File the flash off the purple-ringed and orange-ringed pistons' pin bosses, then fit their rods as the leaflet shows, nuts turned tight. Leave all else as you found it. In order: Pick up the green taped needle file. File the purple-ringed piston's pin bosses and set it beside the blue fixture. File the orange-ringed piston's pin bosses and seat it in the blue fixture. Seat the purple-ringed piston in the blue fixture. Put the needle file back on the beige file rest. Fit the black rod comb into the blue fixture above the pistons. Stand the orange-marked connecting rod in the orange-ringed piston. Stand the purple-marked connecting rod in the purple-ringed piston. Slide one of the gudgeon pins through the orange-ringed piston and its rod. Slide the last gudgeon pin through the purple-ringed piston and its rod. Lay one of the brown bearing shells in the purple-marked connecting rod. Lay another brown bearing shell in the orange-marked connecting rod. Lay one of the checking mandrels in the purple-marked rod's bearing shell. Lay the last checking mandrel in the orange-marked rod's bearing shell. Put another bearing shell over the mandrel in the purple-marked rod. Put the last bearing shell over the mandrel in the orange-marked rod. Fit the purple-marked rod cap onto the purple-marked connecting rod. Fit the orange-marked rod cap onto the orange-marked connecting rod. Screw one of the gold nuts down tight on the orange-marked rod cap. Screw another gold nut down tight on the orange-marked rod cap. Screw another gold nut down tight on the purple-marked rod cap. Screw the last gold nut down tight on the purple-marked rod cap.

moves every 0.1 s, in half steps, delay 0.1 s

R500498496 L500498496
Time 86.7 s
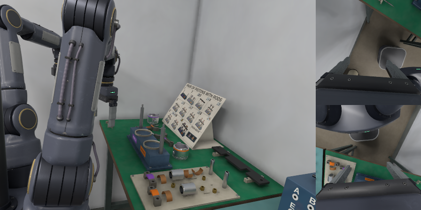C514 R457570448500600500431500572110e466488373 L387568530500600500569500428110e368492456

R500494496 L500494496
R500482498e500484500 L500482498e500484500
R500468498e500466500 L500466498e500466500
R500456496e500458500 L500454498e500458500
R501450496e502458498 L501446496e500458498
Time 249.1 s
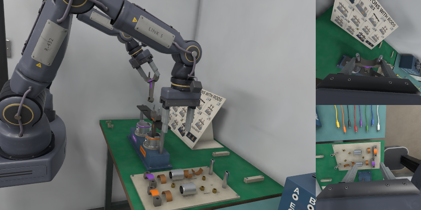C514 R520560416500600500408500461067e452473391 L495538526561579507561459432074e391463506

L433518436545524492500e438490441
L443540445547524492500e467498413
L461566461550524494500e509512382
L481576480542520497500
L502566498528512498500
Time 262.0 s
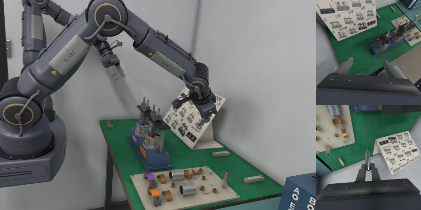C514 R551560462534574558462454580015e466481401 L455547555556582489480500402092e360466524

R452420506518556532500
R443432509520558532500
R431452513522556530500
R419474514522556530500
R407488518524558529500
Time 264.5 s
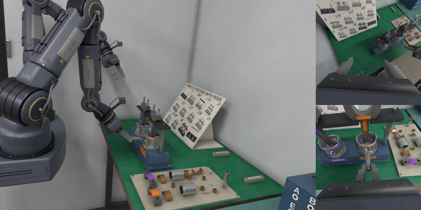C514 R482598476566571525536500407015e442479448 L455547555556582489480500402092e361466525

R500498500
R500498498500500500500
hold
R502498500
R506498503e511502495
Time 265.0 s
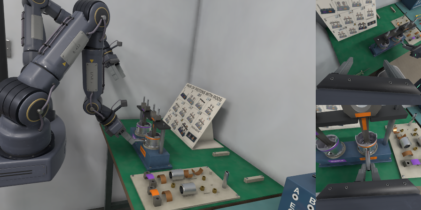C514 R483600476566571526537500407015e445481448 L455547555556582489480500402092e360466524

R508498503e519504490
R510498501e519504490
R510498501e517504490
R508498503e517504490
R508498503e517504490
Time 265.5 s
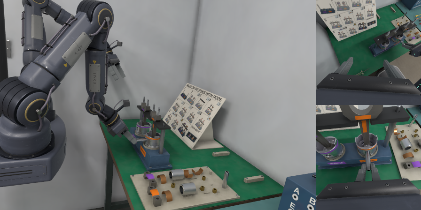C514 R486600478566571526537500407015e448482446 L455547555556582489480500402092e361466525

R508498501e517504490
R508498501e513504490
R510498503
R508498503
R508498501
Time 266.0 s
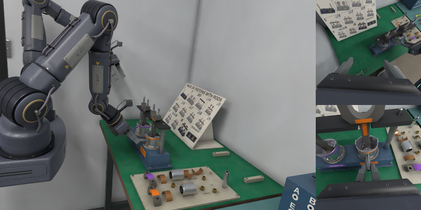C514 R488599479566571526537500407015e452482444 L455547555556582489480500402092e361466525

R510498501
R510498501
R508498501
R508498503
R508500503
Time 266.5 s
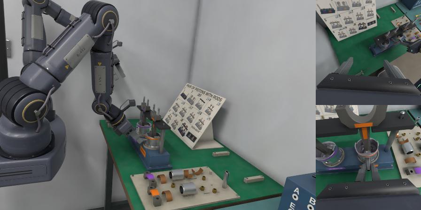C514 R491599480566571526537500407015e453483443 L455547555556582489480500402092e360466525

R508500501
R508498503
R508498503
R506498501
hold
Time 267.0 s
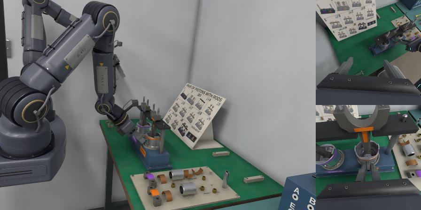C514 R494599481566571526536500407015e454483443 L455547555556582489480500402092e360466525

hold
hold
R498498498500502500510
R498498498500502500509
hold
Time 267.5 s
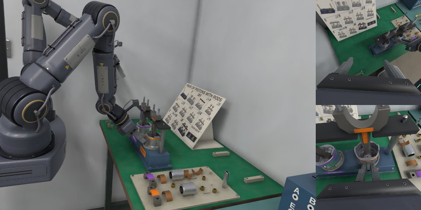C514 R494599481566571525536500407015e453483443 L455547555556582489480500402092e360466525

hold
hold
hold
hold
hold
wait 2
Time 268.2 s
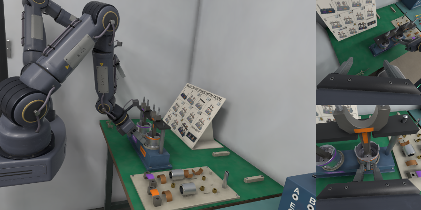C514 R494599481566571525536500407024e453483443 L455547555556582489480500402092e360466525

R489500493
R470500486
R461500491
R465502506
R478504517
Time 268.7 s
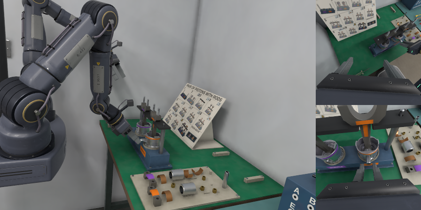C514 R488600480566571525536500407024e452483444 L455547555556582489480500402092e360466525

R494502517
R503502510
R502500502
hold
hold
hold
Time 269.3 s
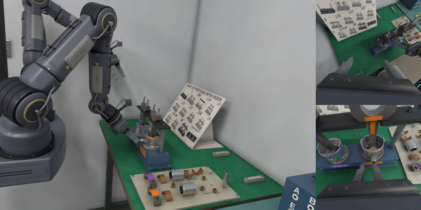C514 R487600483566571525536500407024e451484447 L455547555556582489480500402092e361466525

hold
hold
R500500496
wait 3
R500498498502498500500
R504498500
R506498501
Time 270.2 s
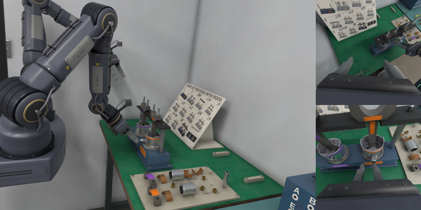C514 R487600483566571526537500407024e451484446 L455547555556582489480500402092e360466525

R508498503
R508498503
R508498501
R508498501
R508498501
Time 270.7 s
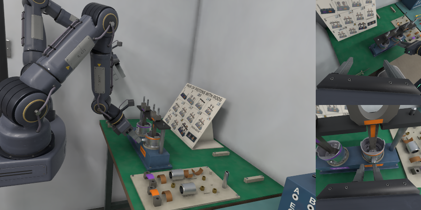C514 R489600484566571526536501407024e452484446 L455547555556582489480500402092e360466525

R508498501
R508498503
R508500503
R508500501e499502504
R508498501
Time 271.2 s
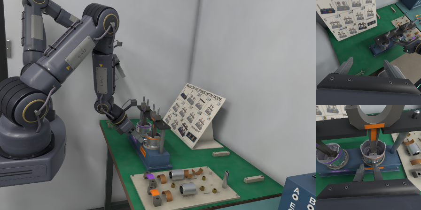C514 R492600485566571526536501407024e453484446 L455547555556582489480500402092e360466525

R508498501
R506498501
hold
R500498498
hold
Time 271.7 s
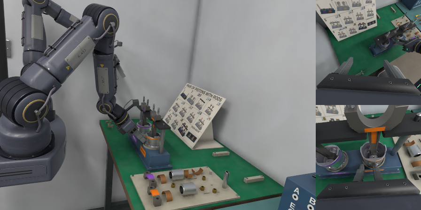C514 R494600486566571526536501407024e453484446 L455547555556582489480500402092e360466525

hold
R487500494
R476500489
R474498489
R476498489
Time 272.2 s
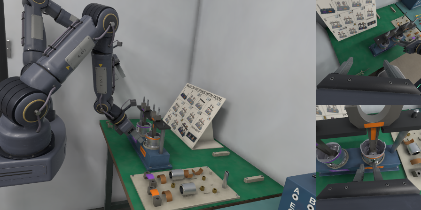C514 R491600484566571526537501407024e452484446 L455547555556582489480500402092e360466525

R485498492
R494498497
hold
hold
R500500498
R502500500500498500500
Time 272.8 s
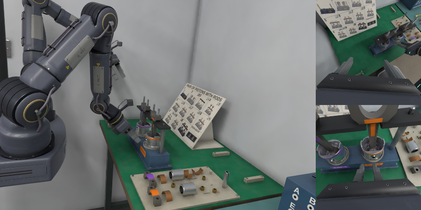C514 R488600484566571526537501407024e451484446 L455547555556582489480500402092e361466525

R506500501
R508500501
R506500501498500500500
R506500501
R506498503
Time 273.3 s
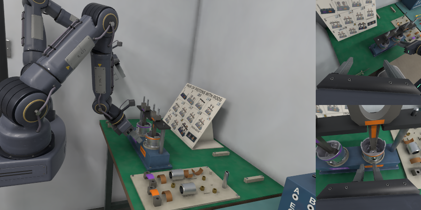C514 R490601485565571526537500407024e452484446 L455547555556582489480500402092e360466525

R508498501
R508498501
R508498501
R508500501
R508500501
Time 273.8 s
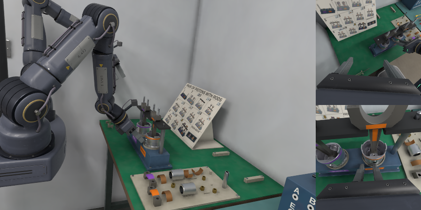C514 R492600486565571526537500407024e452484446 L455547555556582489480500402092e360466525

R508498501
hold
hold
hold
R487498494
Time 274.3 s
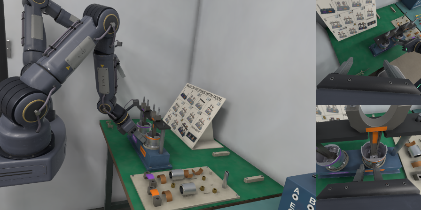C514 R494600486565571526537500407024e453485446 L455547555556582489480500402092e360466525

R476500489
R472500487e489498507
R474498489
R485498494
hold
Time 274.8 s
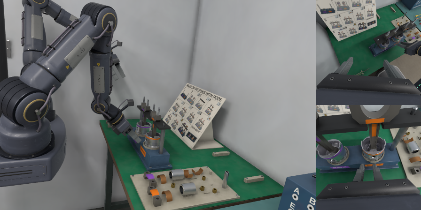C514 R488600484565571526537500407024e451484447 L455547555556582489480500402092e360466525

hold
hold
R497466492494492497506
R496432486483484492500
R504410485474474489500
R516404486466466488500
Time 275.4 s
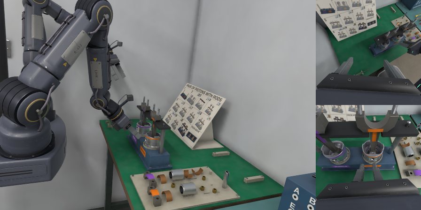C514 R488593483566571526543493410024e446478442 L455547555556582489480500402092e361466525

R522406485464466488500
R521412487466468488500e433462446
R521414487468468488500e447470444
R523414487466466488500e473478431
R530420480464466488500e502486421
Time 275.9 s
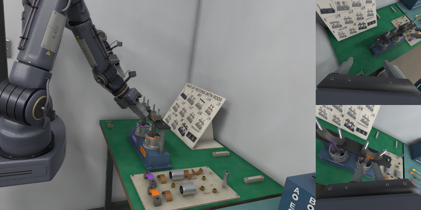C514 R493568480566571524565463434030e429465425 L455547555556582488480500402092e361466525

R547428472460462487500
R562442464458458485500
R579462456456456485500
R587480451458458485500
R589492451460460487500
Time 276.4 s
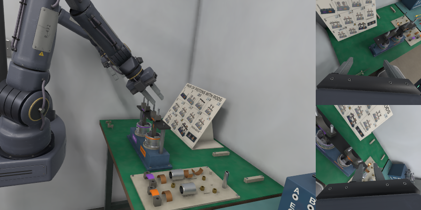C514 R508552472566571522575437479030e432463407 L455547555556582489480500402092e361466525

R592496448460460487500
R592498448460462487500
R592498448460462487500
R591498450462462489500
R590500448460462489500
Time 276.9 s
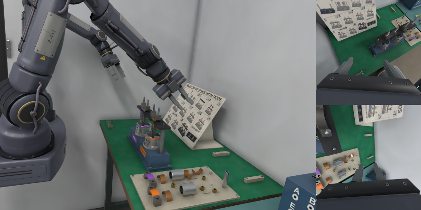C514 R534551459567571520565430530030e443467404 L455547555556582489480500402092e361466525

R590502448460460489500
R587510451460460489500
R583528451456458487500
R572550461454456488500
R553572471456456487500
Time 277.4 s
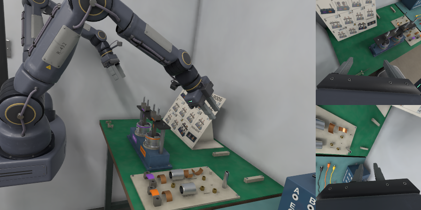C514 R558554445568572517539446574030e459476398 L455547555556582489480500402092e360466524

R539588477456458489500e551544520
R530596482458460489500
R524596485460462489500
R522598485461464491500
R521592487465468492500
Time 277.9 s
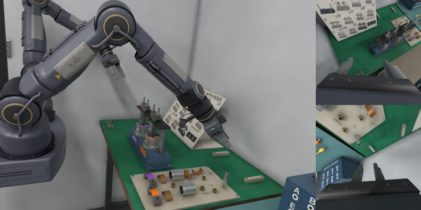C514 R570578439568571515500479598030e474489403 L455547555556582489480500402092e360466524

R513580490475476493500e526540592
R505558495485486496500e510534608
R502524500494494499500e501520570
R500504498e499508524
R498498496e500502502
